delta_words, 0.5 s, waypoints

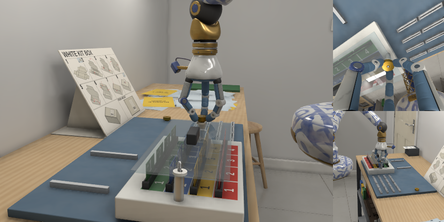R 92 180 770, 1 100 0, 95 -1 31, 20, tips 0 -20 145, 16 10 145, -12 10 144. Base. Camera 298, 0 21 98, 100 -2 0

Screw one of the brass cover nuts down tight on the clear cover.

R down 4 near 1 cw 6 close 15t500513494i484491492m514486491 B500500500
